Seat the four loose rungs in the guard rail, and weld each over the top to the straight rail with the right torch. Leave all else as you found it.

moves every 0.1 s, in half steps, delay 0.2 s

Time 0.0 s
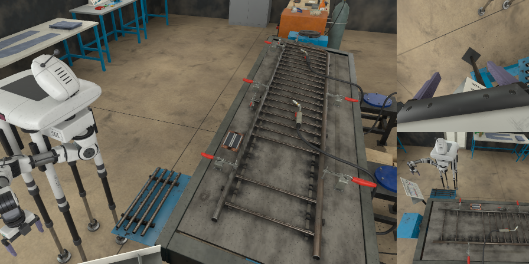C536 R325759426499600500547500588110e279728499

hold
E491500
E467499
E433498
E400497
E377496
E368496
E376496
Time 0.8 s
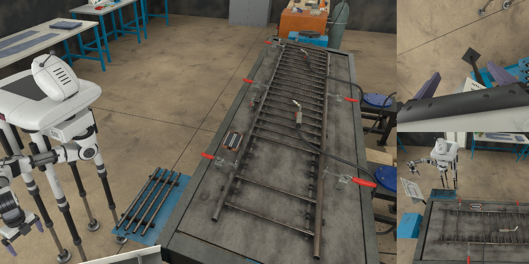C536 R325759426499600500547500588110e279728499

E400497
E435498
hold
hold
hold
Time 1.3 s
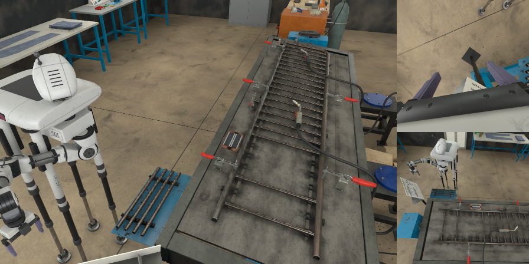C536 R325759426499600500547500588110e279728499

hold
hold
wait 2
R500492500e500492500
R500478500e500478500
R500462500e500462500
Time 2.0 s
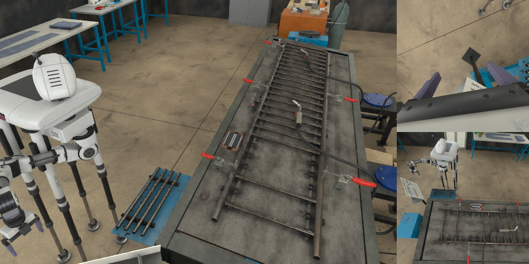C536 R325759426499600501547500588110e279727499

R500452500e500454500
R500448500e501452498
R500452500e500454500
R500464500e497460501
R500482500e497478503
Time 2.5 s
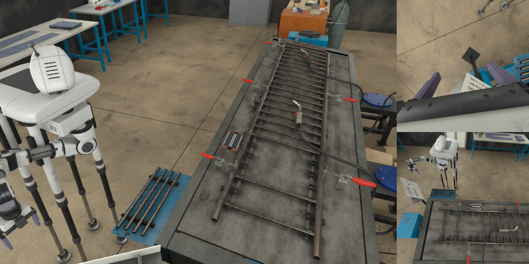C536 R325747426499600500547500588110e279715498

hold
hold
hold
hold
hold
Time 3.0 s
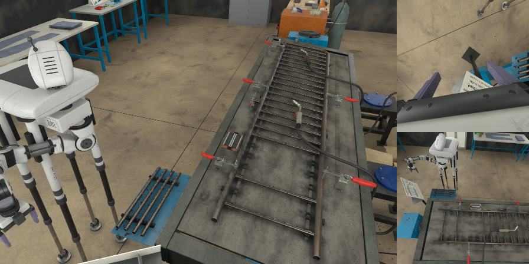C536 R325744426499600500547500588110e279713499

B501501500
B503504501
B505507501
B508511501
B510514502
B513517503
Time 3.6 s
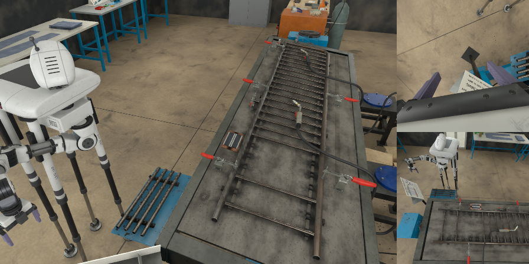C536 R329744428499600500546500589110e282713500

B515521503
B517524503
B519527504
B522529505
B524532505
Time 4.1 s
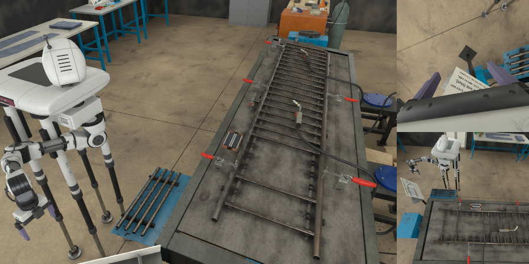C536 R343744435499600500545500589110e296713506

B525534505
B527537505
B528539506
B529540506
B530542506
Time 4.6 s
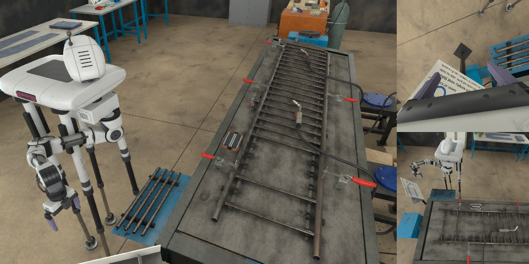C536 R367744446499600500544500590110e318713517

B532543506
B533544507
B533545507
B533546507
B533546506
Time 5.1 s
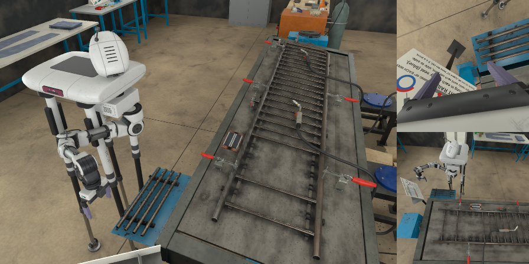C536 R397744460499600500541500591110e346713530

B534546507
B534546507
B533545507
B532544506
B531544506
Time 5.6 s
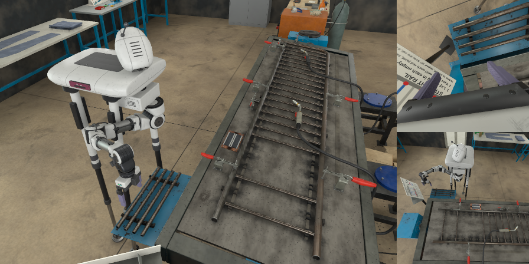C536 R427744477499600500539500592110e375713545

B531543506
B530541506
B529539506
B527537506
B525534505
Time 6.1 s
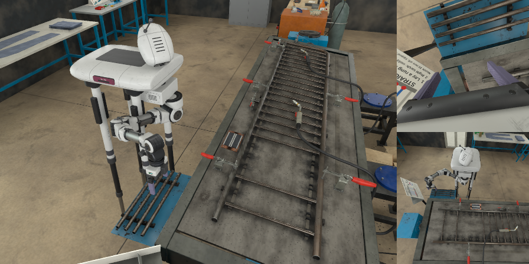C536 R454744492499600500537500593110e400713559

B523532505
B522530504
B520527504
B517524504
B515521503
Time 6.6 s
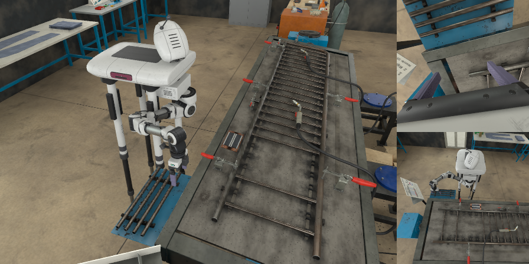C536 R476744505499600500535500594110e420713571

B513518502
B511514502
B508511502
B506508501
hold
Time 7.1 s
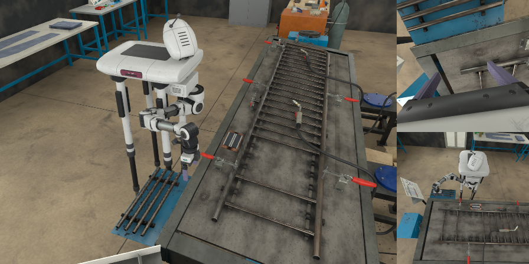C536 R486744511499600500534500594110e430713577

hold
hold
hold
hold
hold
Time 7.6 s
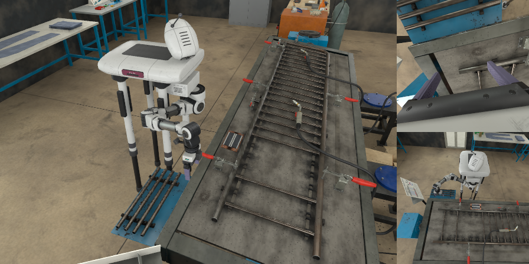C536 R486744512499600500534500594110e431713577

hold
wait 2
R503500499499498497500
R508500498
R511498497499496494500
R515496495496494491500
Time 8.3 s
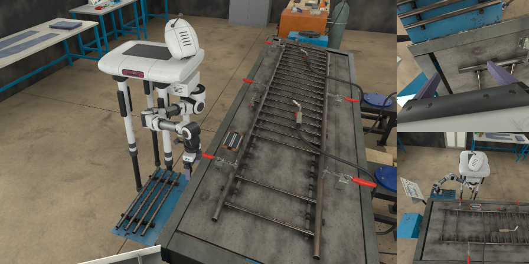C536 R487744512500600500534500594110e431713577

R518496494496494488500e498524496
R522496495497492486500e499532494
R525496494495490485500e503528492
R528494494494490482500e500530496
R529490492494490480500e500536496
